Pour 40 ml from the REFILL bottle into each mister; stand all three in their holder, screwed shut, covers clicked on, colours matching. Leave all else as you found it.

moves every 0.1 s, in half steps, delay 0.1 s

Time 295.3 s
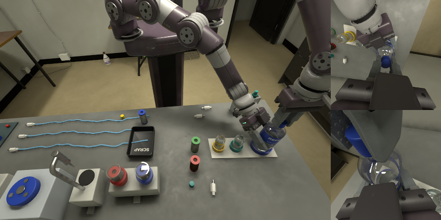C549 R592636325549556433419500442062e520557391 L589611329500600500600500503026e570513383

L498500502
L498504502
L498506502
L498506502
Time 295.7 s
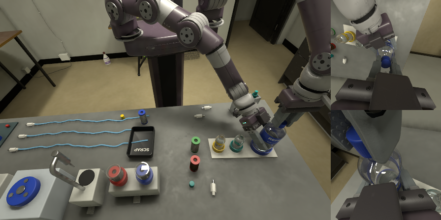C549 R592636325549556433419500442062e520557391 L589611329500600500600500503026e570514383

L496504502
L496504502
L498502500
hold
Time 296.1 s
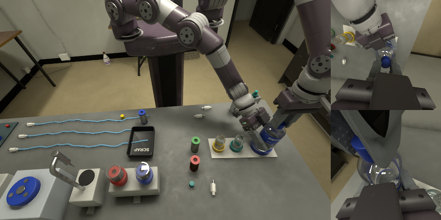C549 R592636325549556433419500442062e520557390 L589612329499600500600501503026e570514383

hold
L500502500500524498500
L498502502498566498500
L498502502498600498500
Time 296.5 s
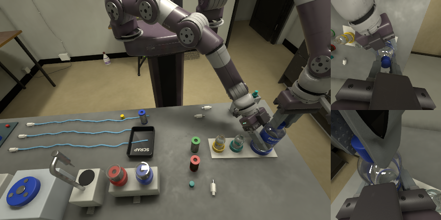C549 R592636325549556433419500442062e520557390 L589612329500600501600500490026e570514383

R498496502500500502500 L498500502500612498500
L498500500500614498500
L498500502500614498500
L498502502500614498500
